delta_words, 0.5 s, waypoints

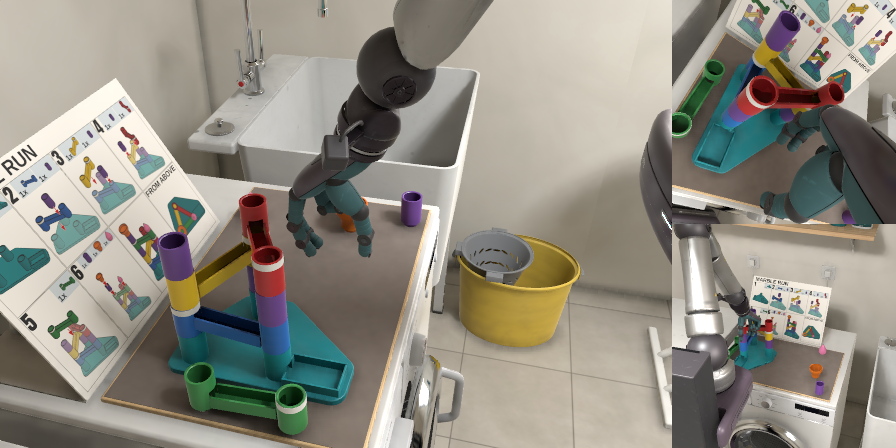R -6 454 611, 22 97 -6, -87 22 44, 55, tips 15 12 125, 24 82 125, 6 82 125, -10 40 64, -22 39 59. Base. Camera 1505, -1 57 82, 100 2 0

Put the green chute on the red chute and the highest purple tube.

R right 2 down 60 near 52 tipaway 3 cw 46 tipleft 4t500500500i500500500r500500501l501500500 B500500500
